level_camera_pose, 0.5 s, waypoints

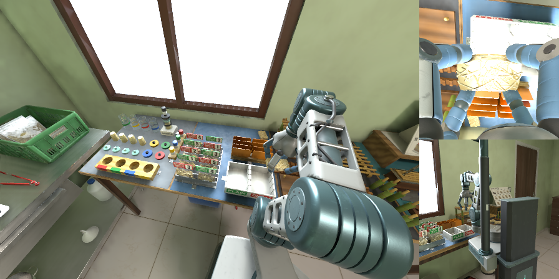R 268 452 322, 0 100 -1, -63 0 78, 64, tips 0 -42 158, 42 0 158, 0 41 158, -42 0 158. Base. Head 25 45. Camera 708, 0 71 71, 100 0 0
R567613331500600499437500578064t500500500i500500500m500500500r500500500 B500500500 E500500

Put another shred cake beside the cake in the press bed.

R567613331500600500437500578049t500503500i496500499m500496499r504500500 B361520330
